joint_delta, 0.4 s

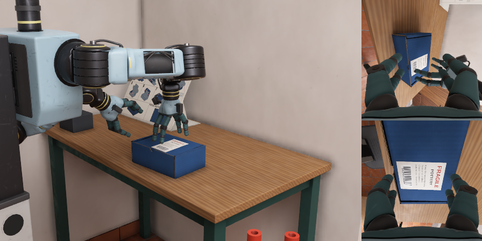R joints 88 24 -105 80 -89 74 -120, 520 -92 123, 0 0 -100, 100 -6 0, 111, tips 19 -64 131, 19 63 132, -19 61 133, -19 -64 131. L joints 8 9 -59 129 -30 -93 -133, 412 4 180, 78 -5 -62, 62 -4 79, 78, tips 19 48 132, 19 -46 132, -19 -46 132, -19 46 132. Torso joints 751. Base. Camera -611 -1089 611, 74 62 -28, 64 -77 0

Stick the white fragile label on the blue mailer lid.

R572692515670520557469500t500500500i500500500m500502499r500500500 L491533537579529467461533t500516500i500482498m500482498r500518498 B500500500
